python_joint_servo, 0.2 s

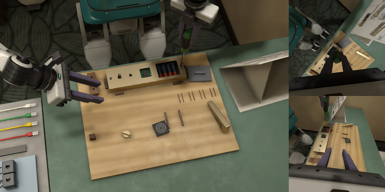R joints 90 62 -87 99 -52 67 -60, 465 -157 980, 0 71 -71, 100 0 0, 46. L joints 109 43 -85 120 -68 99 -143, 349 154 1018, -1 1 -100, 67 74 0, 29. Torso joints 321. Base. Camera 957 -140 1904, -43 12 -89, 21 98 3
right.servo_j([1.571, 1.077, -1.518, 1.725, -0.902, 1.173, -1.042])
right.gripper.move(0.046)
left.servo_j([1.898, 0.747, -1.477, 2.088, -1.193, 1.736, -2.496])
left.gripper.move(0.029)
torso.move(0.321)
base.move(0.000, 0.000, 0.000)

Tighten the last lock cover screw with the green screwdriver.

right.servo_j([1.572, 1.076, -1.518, 1.723, -0.902, 1.174, -1.042])
left.servo_j([1.883, 0.747, -1.464, 2.092, -1.205, 1.744, -2.770])
left.gripper.move(0.019)
